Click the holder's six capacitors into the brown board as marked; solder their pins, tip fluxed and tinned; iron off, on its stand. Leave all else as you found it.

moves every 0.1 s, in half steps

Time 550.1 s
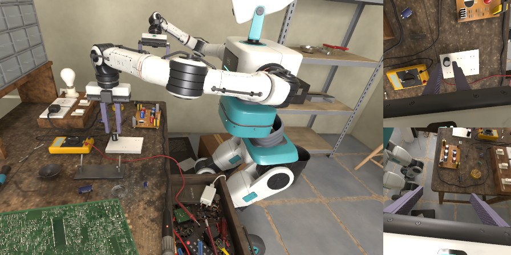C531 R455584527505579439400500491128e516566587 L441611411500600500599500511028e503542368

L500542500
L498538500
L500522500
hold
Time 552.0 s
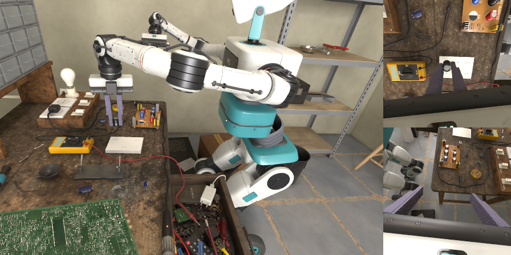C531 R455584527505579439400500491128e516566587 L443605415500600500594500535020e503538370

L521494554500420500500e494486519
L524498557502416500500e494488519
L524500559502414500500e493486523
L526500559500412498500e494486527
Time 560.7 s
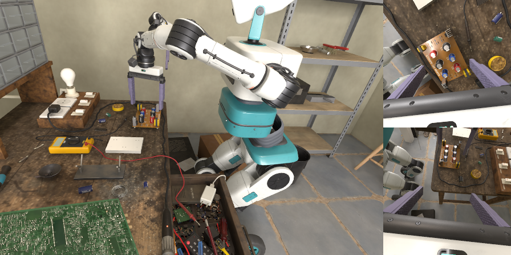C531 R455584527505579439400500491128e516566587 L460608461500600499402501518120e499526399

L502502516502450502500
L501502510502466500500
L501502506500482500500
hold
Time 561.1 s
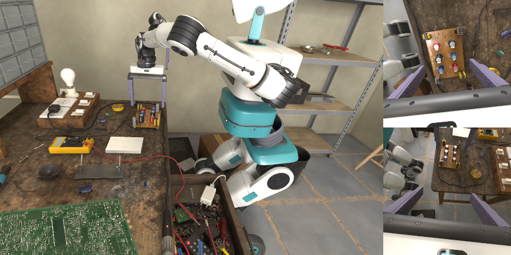C531 R455584527505579439400500491128e516566587 L461608464500600500401500490120e500524402

hold
hold
L500514500
L500534500
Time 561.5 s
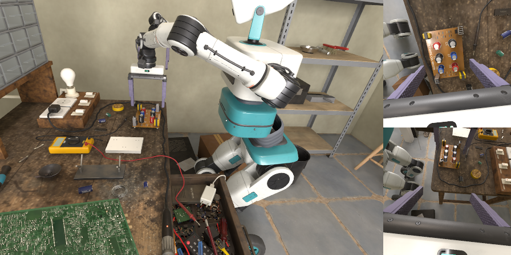C531 R455584527505579439400500491128e516566587 L461609464500600500401500490120e500525402

L500552500
L500558500
L500548500e493520505
L500532500e497510504
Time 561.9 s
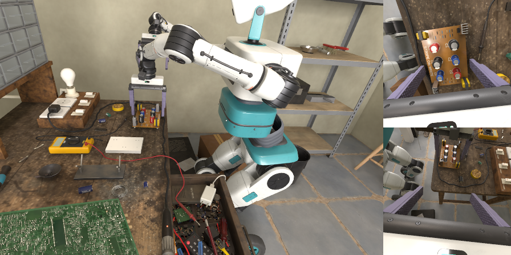C531 R455584527505579439400500491128e516566587 L461621464500600500401500490120e498530403

L500514500
L500504500
L500502500500500500480
hold
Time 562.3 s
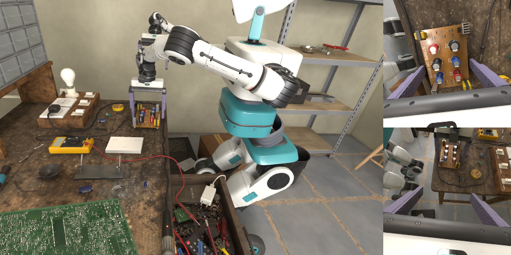C531 R455584527505579439400500491128e516566587 L461622464500600500401500490120e497531403

hold
hold
hold
hold
L500482500
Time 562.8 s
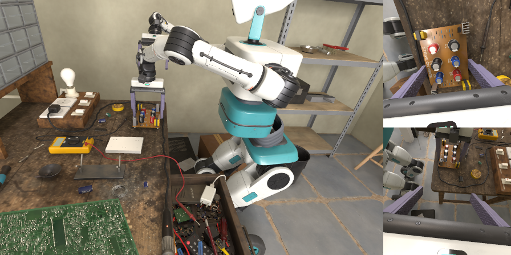C531 R455584527505579439400500491128e516566587 L461622464500600500401500490109e497531403

L500460500502500500500
L498434500508500501500
L500418500516500502500
L500424500527500502500e520470435
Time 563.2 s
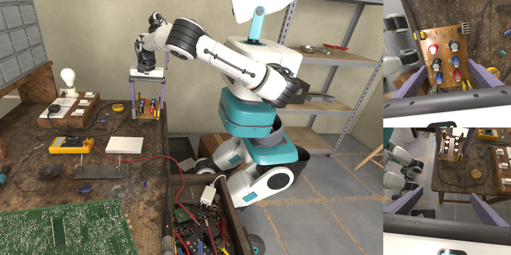C531 R455584527505579439400500491128e516566587 L461608464499600509401500490109e499526397

L500440502535500503500
L500450502541500505500
L498452500543500504500
L500458500545502504500
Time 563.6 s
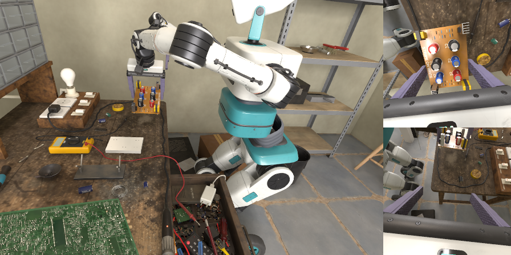C531 R455584527505579439400500491128e515566587 L460597464496591540400500490109e504526377

R499500496 L500462502545502504500
R503498479490500499500 L500462500545500504500
R506496457480500499500 L502462500545500504500e529548430
R507496432467500496500 L502464500545500504500
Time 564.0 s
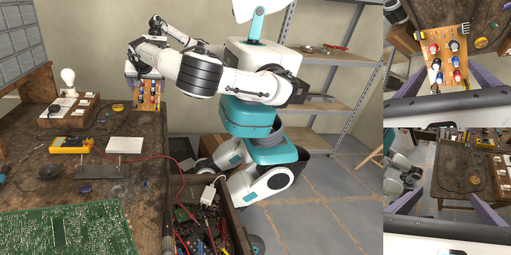C531 R456584520506572430400500491128e516567587 L461589464493572569400500491109e509536359

R508492412457500496500 L500464498545500504500
R510490406453500494500 L499464496545500504500
R510488406453500496500 L501462496545502504500
R510488408453500496500 L501462496545502504500
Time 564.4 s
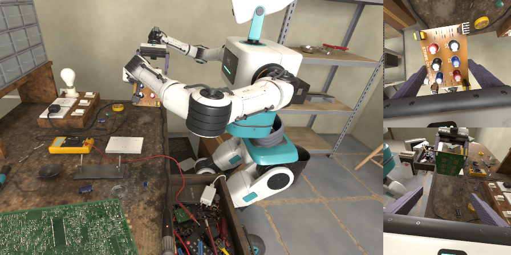C531 R457582499508543410400500491128e518575586 L461581464492543590400500491109e516552348

R510488410453500494500 L501462494545500504500
R510488410453500494500 L501462494545500504500
R509488414453500496500 L501462492543500504500e526598499
R507488430461500497500 L501466492539500505500e523596509
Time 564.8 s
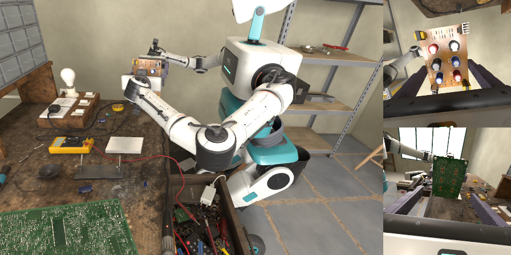C531 R459579480509509401400500491128e519589580 L461573462491512599400500491109e522572345

R506492451473500498500 L501472494531500504500e518576514
R503496475 L501482496518500502500
R501500494496500501500
hold
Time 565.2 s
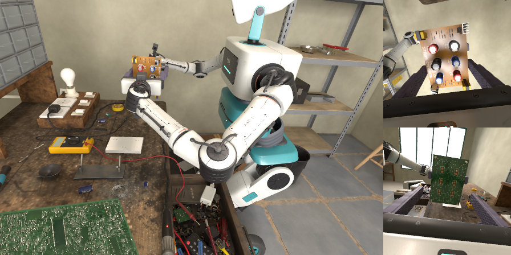C531 R460578475509500400400500491128e518595576 L461570461491500600400500491109e525582347

hold
hold
hold
R502500488
R504500473
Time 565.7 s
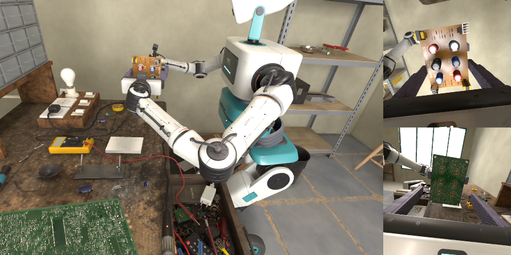C531 R460578473509500400400500491128e518595576 L461570461491500600400500491109e524582347

R506500455
R506500443
R507500445500500498500
R506498455
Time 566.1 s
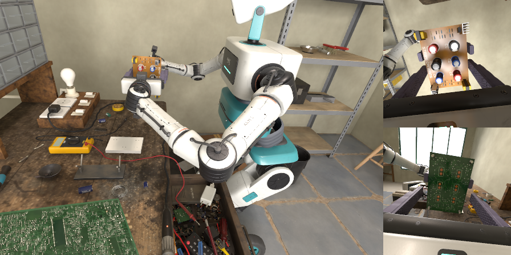C531 R461578461509500400400500491128e515597571 L461570461491500600400500491109e524582347

R503500465e487498490
R502500473e489496493
R502500486e495500495
hold
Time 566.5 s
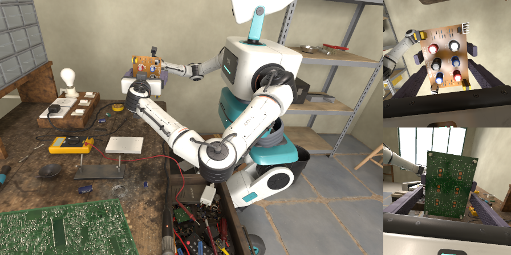C531 R461578456509500400400500491128e512597569 L461570461491500600400500491109e524582347

R500500500
R500500500500500500472
hold
hold
hold
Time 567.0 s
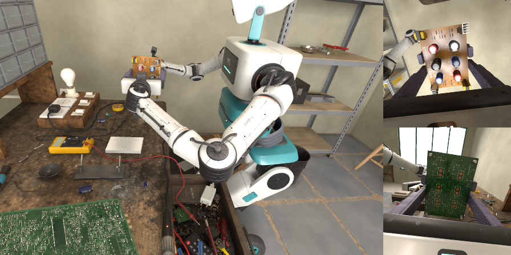C531 R461578456509500400400500491109e512597569 L461570461491500600400500491109e524582347

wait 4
L500500500500500500518
hold
hold
hold
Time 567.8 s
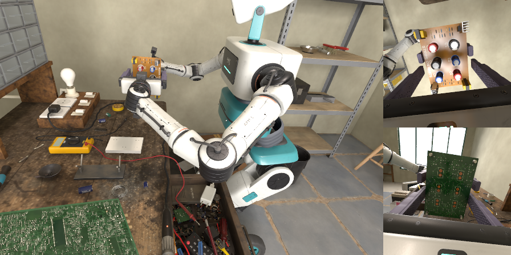C531 R461579457509500400400501491109e512597569 L461570461491500600400500491127e524582347

hold
hold
L501500490
L504500469e517512492
L506500441e532522486
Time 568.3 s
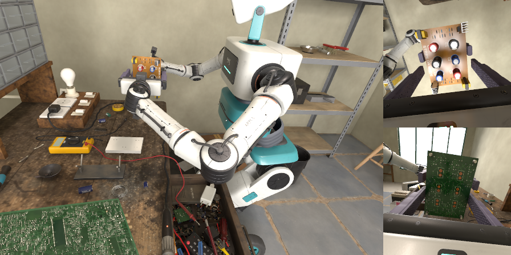C531 R461579457509500400400500491109e512597569 L461570458491500600400500491127e526583346

L509500414e546526482
R500502500506500501500 L513504399496500501460e551514475
R500512500518500502500 L516512397488500500460
R502518500531500504500 L520520396475500497460
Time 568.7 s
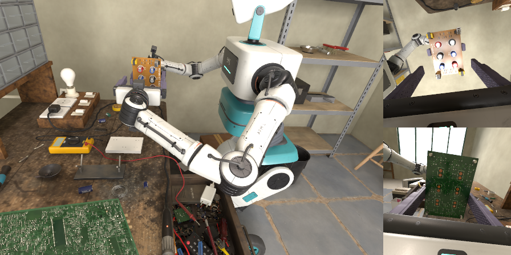C531 R461580456509507401400501491109e511594570 L464571437490504599400500490122e537585339

R500524500539500505500 L527528398463500495460
R500528502543500504500 L533538399455500492460
R499528504543500504500 L535544400449500493460
R499528506543500504500 L535544400444500491469
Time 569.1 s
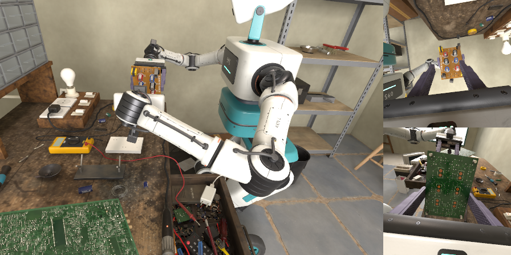C531 R462585457509535407400501491109e504582572 L469578417491532594401501490066e546572331

R499528506543500504500 L535544398442500492500
R499526506543500506500 L534544395442500492500
R499524506543500506500 L536542394444500491500
R499524508543500504500 L536540394444498491500
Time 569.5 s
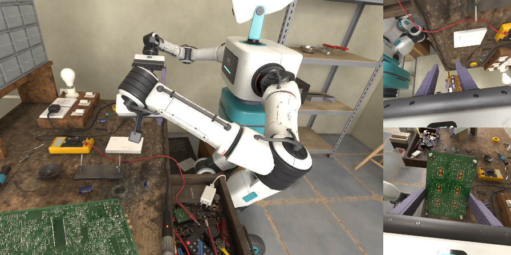C531 R461593458507568427400500491109e496572566 L478589391493573568401502488046e551564328

R499524508543500504500 L536540394444500491500
R499524508543500504500 L536538392442500492500
R499522510543500504500 L536538390442500492500
R500520512545500504500 L536536390444500491500
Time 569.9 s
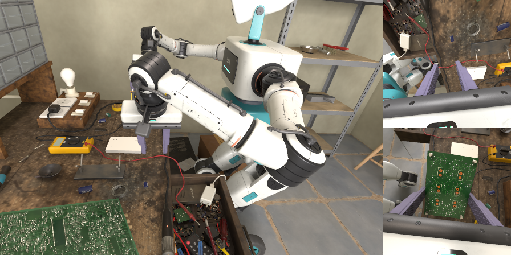C531 R461598460504589455400501491109e488563555 L485597366498595531401502486046e555560327

R500520512545500506500 L536532390445500493500
R497524510543500506500 L536530390443500494500
R497528510541500505500 L538530390442498492500
R499538510533500504500 L536528390444498491500
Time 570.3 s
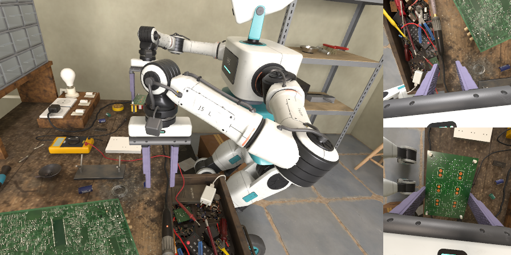C531 R461603463501599484400500492109e482555541 L492603345502600494401501485046e559559326

R501552506523500503500 L536526390444500491500
R501556504514500500500 L532520405451500493500
R500544502 L523514430463500495500
R500528500 L514508458477500497500
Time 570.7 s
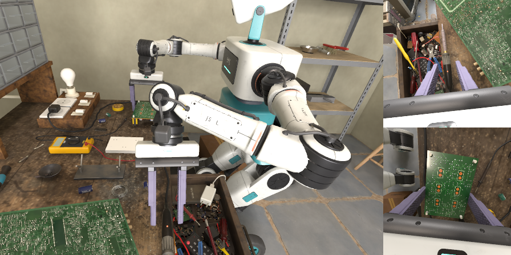C531 R460616464501600501400501492109e481558535 L500609321508589455401500484046e564559325

R500518500 L506502483490500499500
R502510500
hold
R500502500500500500500
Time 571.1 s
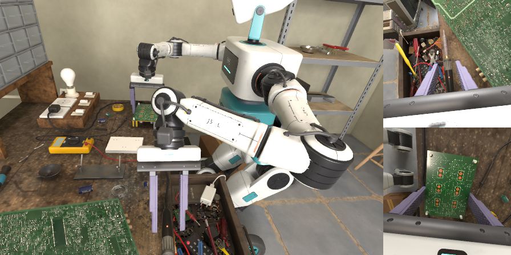C531 R461618464500600500400500492110e481559536 L500609319508587451401500484046e565559325

R500502500
hold
R500502500500500500516
L500500500
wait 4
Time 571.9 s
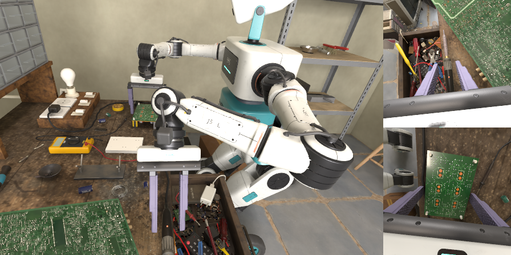C531 R460618464500600500400500492125e481559536 L500609319508587451401500484046e565559325

R500488500
R500468500
R499442508498500500500
R497422525492500499500
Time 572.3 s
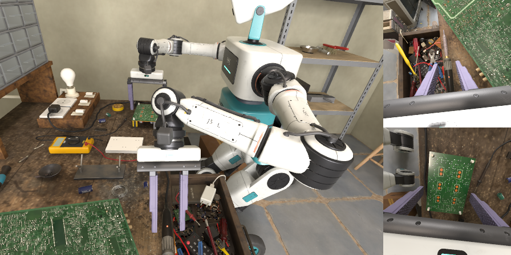C531 R460611465500600499400500492125e481556536 L500609319508587451401500484046e565559325

R496424549486500498500
R494448575477500497500
R490466592473500498500
R491472596471500496500
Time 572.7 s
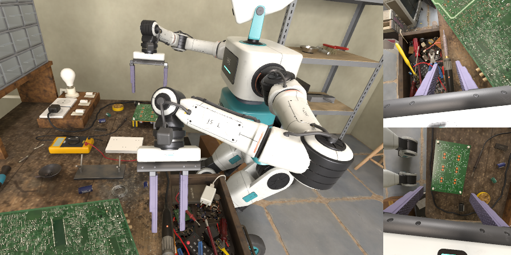C531 R459599480501599483400500492125e488555557 L500609319508587451401500484046e565559325

R490472594471498496500
R490474594471498498500
R491474596471500496500 L500510498
R491472596471500496500 L501528494
